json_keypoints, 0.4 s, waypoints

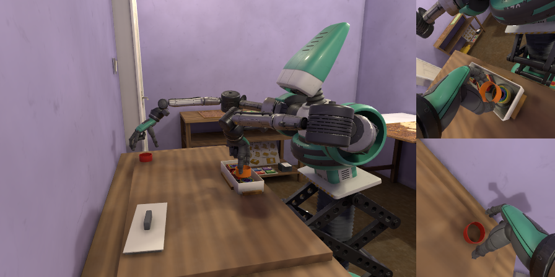R 735 -397 913, 2 0 -100, 97 26 2, 96, tips 15 -11 124, 24 104 125, 6 105 126, -10 41 66, -22 39 59. L 379 28 922, -1 1 -100, 49 87 0, 49, tips 15 -13 124, 23 -78 125, 6 -77 125, -10 -42 56, -22 -42 51. Base. Camera 681 980 1282, -18 -95 -24, -98 19 -3
{"right": {"points": [733.0, -397.5, 1032.5, 679.0, -412.1, 911.5, 791.0, -382.0, 913.5], "thumb": [15.2, -10.7, 123.5], "index": [23.8, 104.2, 124.7], "middle": [6.3, 104.6, 125.5], "ring": [-10.2, 40.7, 66.2], "little": [-21.6, 39.2, 59.4]}, "left": {"points": [379.7, 27.1, 1041.5, 395.7, 58.5, 921.7, 361.5, -1.8, 921.4], "thumb": [14.6, -13.2, 124.4], "index": [23.3, -78.0, 125.4], "middle": [6.3, -77.0, 125.2], "ring": [-10.3, -42.3, 56.2], "little": [-21.8, -41.6, 50.9]}, "base": [0.0, 0.0, 0.000]}

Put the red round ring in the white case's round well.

{"right": {"points": [732.4, -392.5, 1002.5, 690.0, -404.8, 882.0, 777.6, -380.7, 883.0], "thumb": [15.4, 4.2, 124.6], "index": [23.7, 87.9, 125.9], "middle": [6.3, 88.9, 125.5], "ring": [-10.2, 40.8, 66.4], "little": [-21.1, 39.7, 58.7]}, "left": {"points": [370.2, 41.2, 1029.5, 382.5, 66.0, 909.7, 355.7, 18.8, 909.4], "thumb": [15.8, -24.7, 123.2], "index": [22.7, -72.5, 124.9], "middle": [6.3, -70.4, 124.0], "ring": [-10.5, -42.5, 56.0], "little": [-20.7, -39.8, 52.3]}, "base": [0.1, 0.0, 0.000]}
